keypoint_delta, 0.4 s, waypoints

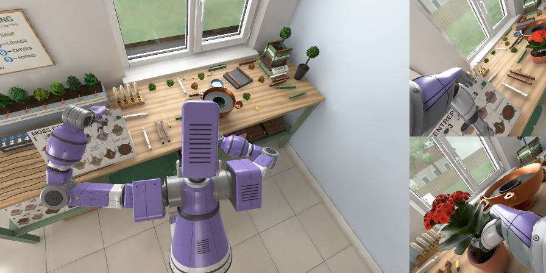R 21 1052 772, -88 34 33, 35 0 94, 7, tips 15 35 124, 23 57 124, 7 57 125, -10 40 61. L -374 814 553, -1 100 0, 2 0 -100, 96, tips 15 15 121, 21 -109 123, 4 -109 124, -13 -109 120. Base. Camera 1947, 8 84 53, 100 -9 0

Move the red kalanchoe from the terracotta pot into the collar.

R500473500502500506497500494t500507498i500499500m499495497r500501496 L500500500t500500500i500500500r500500500 B500500500
